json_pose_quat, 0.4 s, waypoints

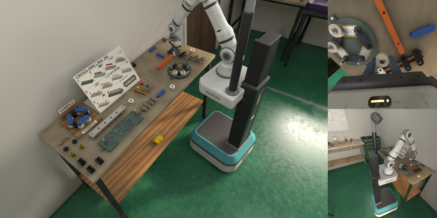R 519 50 98, 1 0 -100, 96 -28 1, 38. Base. Camera -546 1135 1136, 51 -43 -75, -71 -70 -8
{"arm": {"position": [0.519, 0.050, 0.098], "rotation": [0.005, 0.801, 0.598, 0.005], "gripper": 0.038}, "base": [0.000, 0.000, 0.000]}

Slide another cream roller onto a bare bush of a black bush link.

{"arm": {"position": [0.474, 0.090, 0.091], "rotation": [0.003, 0.786, 0.618, 0.002], "gripper": 0.030}}
